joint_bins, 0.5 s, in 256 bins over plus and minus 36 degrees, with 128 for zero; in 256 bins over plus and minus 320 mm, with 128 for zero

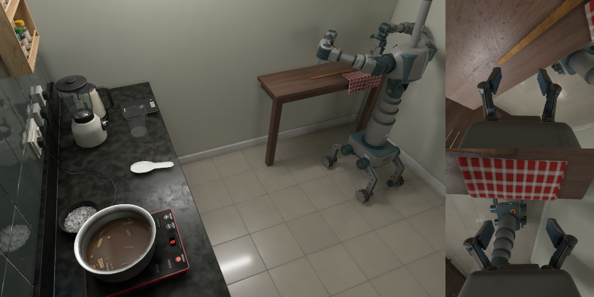R joints 102 43 -81 129 -78 98 -92, 360 -131 181, 0 0 -100, 0 -100 0, 96. L joints 108 49 -98 103 97 -89 8, 503 240 142, 0 1 -100, -71 -70 -1, 70. Torso joints 274. Base. Camera -1195 1926 1271, 67 -31 -67, -43 -90 0

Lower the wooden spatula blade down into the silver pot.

128 128 128 128 128 128 128 255 104 108 128 122 109 144 20 149 128 128 128 128
